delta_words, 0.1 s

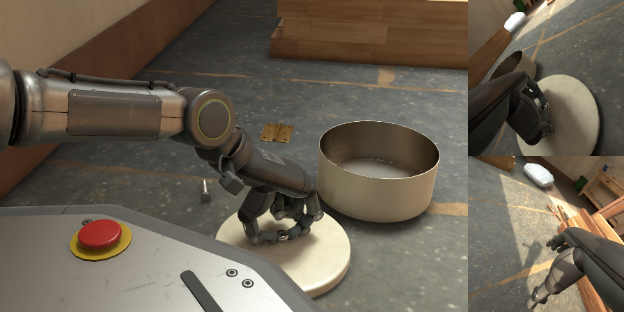R 661 202 12, 0 100 0, 86 0 52, 114, tips 18 -13 147, 25 124 148, 5 125 149, -15 125 145, -33 123 122. L 59 501 595, 0 100 0, -94 0 -33, 7, tips 20 -37 128, 22 -70 130, 8 -54 75, -12 -51 66, -26 -49 61. Camera 520, -1 51 86, 100 2 0

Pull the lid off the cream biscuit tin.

R right 0 tipaway 0 L down 2 tipaway 0 close 7t501494498i501506497m500500500r500501500l500500500
